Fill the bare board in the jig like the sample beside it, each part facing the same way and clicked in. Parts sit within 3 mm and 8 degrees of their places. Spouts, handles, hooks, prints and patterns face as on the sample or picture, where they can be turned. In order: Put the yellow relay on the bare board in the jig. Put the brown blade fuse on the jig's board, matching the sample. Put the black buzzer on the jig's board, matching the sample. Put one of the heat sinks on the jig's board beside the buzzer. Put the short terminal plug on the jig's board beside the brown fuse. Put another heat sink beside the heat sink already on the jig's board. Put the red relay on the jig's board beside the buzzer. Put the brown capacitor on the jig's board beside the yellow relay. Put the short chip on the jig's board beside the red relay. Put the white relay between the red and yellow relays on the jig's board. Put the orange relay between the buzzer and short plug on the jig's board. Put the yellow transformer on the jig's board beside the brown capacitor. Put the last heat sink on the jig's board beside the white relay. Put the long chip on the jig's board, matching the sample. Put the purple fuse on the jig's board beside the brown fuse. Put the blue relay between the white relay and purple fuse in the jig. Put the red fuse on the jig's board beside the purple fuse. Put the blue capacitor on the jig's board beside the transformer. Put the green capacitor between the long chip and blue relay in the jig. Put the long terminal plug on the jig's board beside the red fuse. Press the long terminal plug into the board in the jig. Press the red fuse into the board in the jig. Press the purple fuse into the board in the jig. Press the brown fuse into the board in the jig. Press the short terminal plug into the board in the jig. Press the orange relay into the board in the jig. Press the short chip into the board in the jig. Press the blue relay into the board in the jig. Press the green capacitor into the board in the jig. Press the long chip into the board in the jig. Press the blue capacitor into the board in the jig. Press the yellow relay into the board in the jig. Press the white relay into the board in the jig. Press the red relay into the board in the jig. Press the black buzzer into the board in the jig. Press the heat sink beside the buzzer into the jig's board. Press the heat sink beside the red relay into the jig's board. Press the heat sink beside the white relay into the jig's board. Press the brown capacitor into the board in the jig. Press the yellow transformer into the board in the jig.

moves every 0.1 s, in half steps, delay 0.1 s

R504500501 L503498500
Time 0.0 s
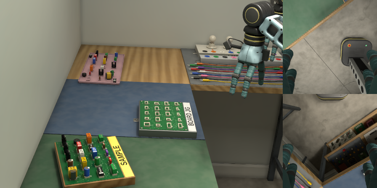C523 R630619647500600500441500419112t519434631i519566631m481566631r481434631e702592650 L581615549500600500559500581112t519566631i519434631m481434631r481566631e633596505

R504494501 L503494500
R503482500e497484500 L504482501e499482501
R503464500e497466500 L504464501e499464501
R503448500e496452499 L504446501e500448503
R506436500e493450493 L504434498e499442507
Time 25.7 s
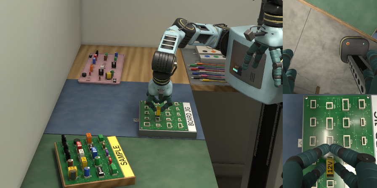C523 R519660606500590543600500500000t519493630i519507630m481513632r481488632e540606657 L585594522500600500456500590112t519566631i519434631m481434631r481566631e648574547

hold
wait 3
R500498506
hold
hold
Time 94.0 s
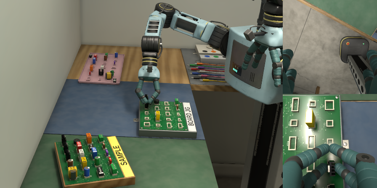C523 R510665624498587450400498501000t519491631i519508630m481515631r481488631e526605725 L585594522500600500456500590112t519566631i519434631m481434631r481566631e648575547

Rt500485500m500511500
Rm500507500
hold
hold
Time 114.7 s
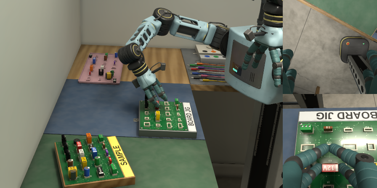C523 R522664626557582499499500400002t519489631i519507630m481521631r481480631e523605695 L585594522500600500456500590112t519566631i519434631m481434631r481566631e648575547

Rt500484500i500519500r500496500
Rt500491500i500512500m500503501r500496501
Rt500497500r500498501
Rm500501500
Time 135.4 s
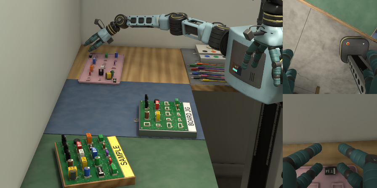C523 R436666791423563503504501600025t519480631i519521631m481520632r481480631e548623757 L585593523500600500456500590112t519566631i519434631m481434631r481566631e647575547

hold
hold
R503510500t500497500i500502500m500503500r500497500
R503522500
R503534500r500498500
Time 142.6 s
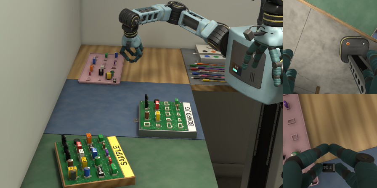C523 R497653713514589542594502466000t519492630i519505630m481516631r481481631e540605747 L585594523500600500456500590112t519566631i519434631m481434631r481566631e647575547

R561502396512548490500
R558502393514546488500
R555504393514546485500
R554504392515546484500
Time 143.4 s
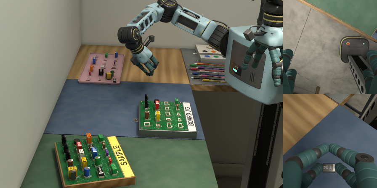C523 R516654676550576541563501422000t519492630i519505630m481516631r481481631e527598718 L585594522500600500456500590112t519566631i519434631m481434631r481566631e648575547

R544506385508548483500i500496499
R541504382506548481500
R541504382505548483500
R538506380504548484500i500496498
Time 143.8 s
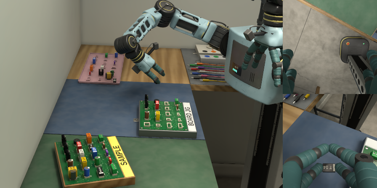C523 R523654656567569529539501408000t519492630i519505631m481516631r481481631e524600705 L585594522500600500456500590112t519566631i519434631m481434631r481566631e648575547

R536508378501550487500
R535510380500548489500
R531510387497546492500
R525508411497538494500i500497499
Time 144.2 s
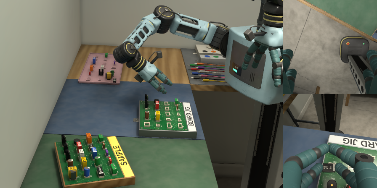C523 R529656635576564511513501401000t519492630i519505630m481516631r481481631e523604695 L585594522500600500456500590112t519566631i519434631m481434631r481566631e648575547

R517504437497528497500e502504474
R510502466
R504500484i500497498
hold
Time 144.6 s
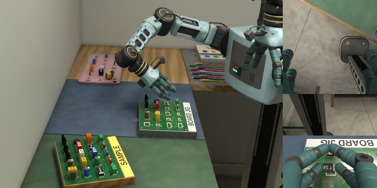C523 R531657626578563502501501400000t519492630i519505631m481516631r481481631e524604692 L585594522500600500456500590112t519566631i519434631m481434631r481566631e648575547

R500498500499502499500
hold
hold
hold
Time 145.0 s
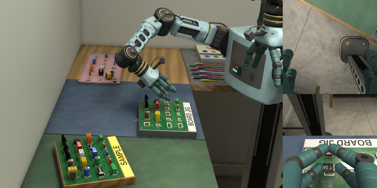C523 R531657626578562501500500400000t519492630i519505630m481516631r481481631e524604692 L585594522500600500456500590112t519566631i519434631m481434631r481566631e648575547

R503500503i500496499
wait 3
R502510504499498501500
R502522504
R502536504499498499500
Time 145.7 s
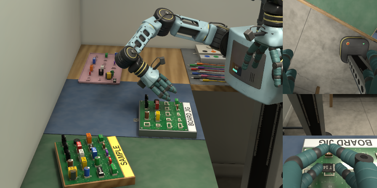C523 R531658626578563501501500400000t519492630i519505631m481516631r481481631e523605692 L585594522500600500456500590112t519566631i519434631m481434631r481566631e648575547

R500542503
R500538503i500497498
R501530501
R501520501
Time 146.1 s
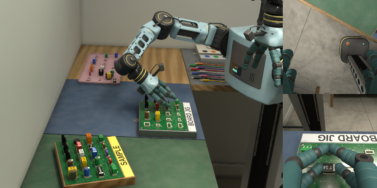C523 R531664626579562501502500400000t519492630i519505630m481516631r481481631e523608691 L585594522500600500456500590112t519566631i519434631m481434631r481566631e648575547

R501512501
R502508504
R502506504i500496499
Rm500496499
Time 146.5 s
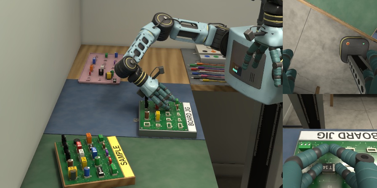C523 R531667626578562501502500400000t519492630i519505630m481515631r481481631e523609690 L585594522500600500456500590112t519566631i519434631m481434631r481566631e648575547

hold
hold
hold
hold
Ri500497498
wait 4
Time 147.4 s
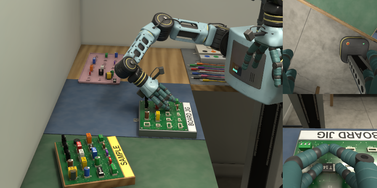C523 R531667626578562501502500400000t519492630i519505630m481516631r481481631e523609690 L585594522500600500456500590112t519566631i519434631m481434631r481566631e648575547

hold
hold
Ri500496499
hold
hold
hold
hold
hold
Ri500497498
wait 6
Ri500496499
hold
hold
hold
Rt500501500i500498499m500496499r500504499
Rt500495501i500505500m500500499r500502500
Rt500489500i500513500m500504500r500499500
Rt500488500i500515500m500505500r500498500
Rm500505500
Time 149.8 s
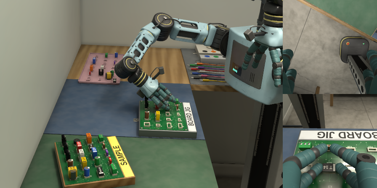C523 R531667626578562501502500400012t519485631i519512631m481518631r481480631e523609690 L585594522500600500456500590112t519566631i519434631m481434631r481566631e648575547

Rm500503500
Rm500501500
hold
hold
hold
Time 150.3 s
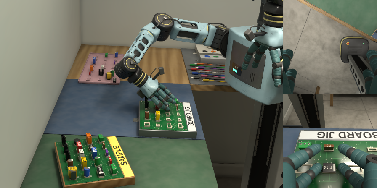C523 R531667626578562501502500400026t519479631i519521631m481521631r481479631e523609690 L585594522500600500456500590112t519566631i519434631m481434631r481566631e648575547

R501488501
R501470501
R492452517500494503500
R475442548499482507500
R458446575499472513500
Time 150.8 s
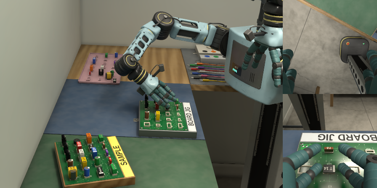C523 R531663627578562502502500400026t519479631i519521631m481521631r481479631e523608691 L585594522500600500456500590112t519566631i519434631m481434631r481566631e648575547

R447460595498464517500
R440476606497460521500
R441488608495458526500
R442492607494458527500e509470552
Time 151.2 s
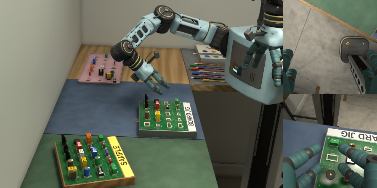C523 R521656643569571516524499403026t519479631i519521631m481521631r481479631e524601700 L585594522500600500456500590112t519566631i519434631m481434631r481566631e648575547

R443494606491460527500
R443494606488460527500
R441496608488460527500
R438498611488458525500
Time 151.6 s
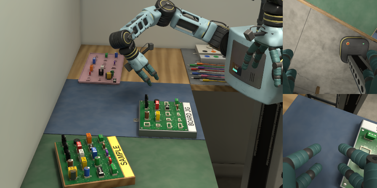C523 R510655662551582525546498411026t519479631i519521631m481521631r481479631e526597712 L585594522500600500456500590112t519566631i519434631m481434631r481566631e648575547

R437498616488456522500
R432500617489454517500
R431500619491454513500
R428502619495454509500e518508552
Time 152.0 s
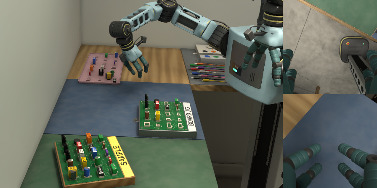C523 R498655681534589529567499426026t519479631i519521631m481521631r481479631e529598725 L585594522500600500456500590112t519566631i519434631m481434631r481566631e648575547

R427502620499454504500e513508539
R425502619504454501500e508510527
R424502618507454498500e503512517
R424504618510454498500e500510508
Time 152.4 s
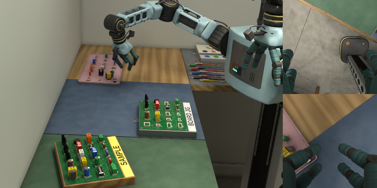C523 R485655702524590535584499446026t519479631i519521631m481521631r481479631e531600731 L585594523500600500456500590112t519566631i519434631m481434631r481566631e648575547

R424506618511454497500
R424510618513454498500
R425518616511452500500e495530512
R428528610508454500500e496540516
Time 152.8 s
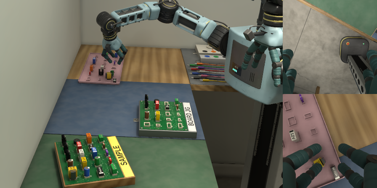C523 R471657722515588545595499470026t519479631i519521631m481521631r481479631e531602733 L585594523500600500456500590112t519566631i519434631m481434631r481566631e648575547

R433540605504458501500e496544519
R444542590503464503500e498540517
R459536568502474504500e499532513
R476524543500482503500
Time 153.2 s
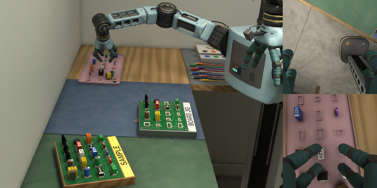C523 R460663739505587549600499493026t519479631i519521631m481521631r481479631e530609735 L585593523500600500456500590112t519566631i519434631m481434631r481566631e648575547

hold
hold
hold
hold
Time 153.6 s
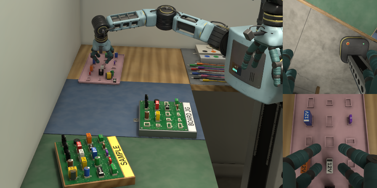C523 R457665742501587549600500499026t519479631i519521631m481521631r481479631e530611736 L585594523500600500456500590112t519566631i519434631m481434631r481566631e648575547

hold
hold
R501500501
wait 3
R501510499
R503520497t500505499i500493498m500493498r500507498
R503526497500502500500t500503500i500498500m500497500r500503500
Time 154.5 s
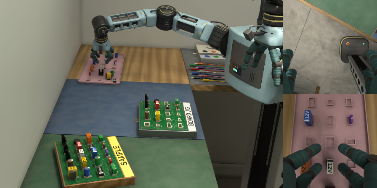C523 R457667742501587549600500499026t519479631i519521631m481521631r481479631e530611736 L585594523500600500456500590112t519566631i519434631m481434631r481566631e648575547

R503528500t500506498i500491497m500490497r500510497
R503524500t500499501i500502501m500501501r500499501
R503516500t500505499i500492498m500492498r500508498
R503508500t500498501i500503502m500504502r500496502
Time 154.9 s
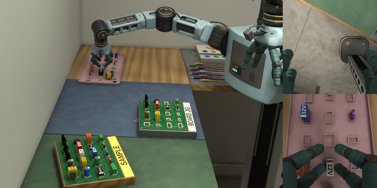C523 R457671742502587549600499498017t519483630i519516630m481515630r481485630e530613736 L585594523500600500456500590112t519566631i519434631m481434631r481566631e648575547

hold
Rm500506502r500494502
Rm500503501r500497501
Rm500501500r500499500
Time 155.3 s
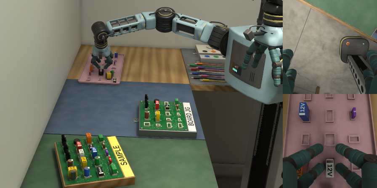C523 R457672742502587549600500498020t519482631i519517631m481518631r481482631e530613736 L585594523500600500456500590112t519566631i519434631m481434631r481566631e648575547

Ri500501500
Rt500504500i500495500m500494500r500506500
Rr500505500
Rt500505500i500495500r500505500
Rt500504500i500495500m500494500r500506500
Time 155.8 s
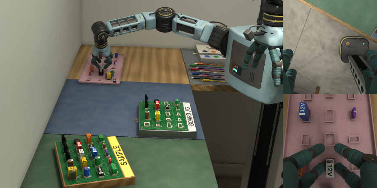C523 R457672742502587549600500498012t519486631i519514631m481514631r481486631e530613736 L585594523500600500456500590112t519566631i519434631m481434631r481566631e648575547

Rt500504500i500495500m500494500
Rt500505500i500495500m500499499r500500499
Rt500505500i500495500r500500499
Rt500505500i500495500
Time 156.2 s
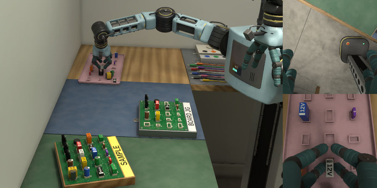C523 R457672742501587549600500498002t519491631i519509631m481513632r481486632e530613736 L585594523500600500456500590112t519566631i519434631m481434631r481566631e648575547

Rt500501500i500499500m500497499r500503499
Rt500504498i500493497m500490497r500510497
Rt500510494i500483490m500481491r500519491
Rt500516491i500475484m500472485r500528485
R504478498500498500500t500510494i500483490m500480490r500520490
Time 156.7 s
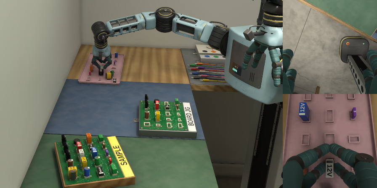C523 R457672742502587549600500498000t519494630i519505630m481511631r481488631e530613736 L585594523500600500456500590112t519566631i519434631m481434631r481566631e648575547

R504444496500496500500t500502498i500494496m500490496r500510496
R509416484500488500500t500498500i500499499m500495498r500505498
R518406465500474500500
R528420447500462500500i500499499
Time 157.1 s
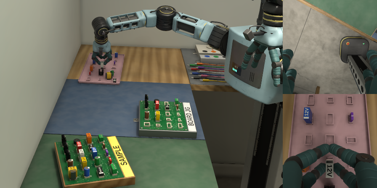C523 R458663741499587549600500502000t519492630i519506630m481512631r481487631e532609738 L585594523500600500456500590112t519566631i519434631m481434631r481566631e648575547

R531446436500456500500m500494498r500506498
R533472432500452500500t500501500
R531488431500452500500t500507497i500489495m500485494r500515494
R533496429500450500500t500514493i500479488m500475487r500525487
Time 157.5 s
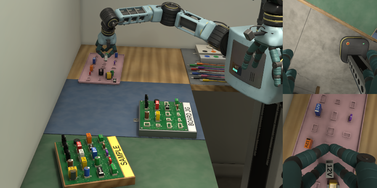C523 R462654730486587547596500529000t519492630i519506630m481512631r481487631e536608744 L585594523500600500456500590112t519566631i519434631m481434631r481566631e648575547

R533498429500450500500r500525487
R534500428499450499500t500506497i500490494m500484493r500516493
R534500428499450499500t500499501i500500499m500494498r500506498e512496511
R534502428499450499500t500498500i500501500m500495498r500505498
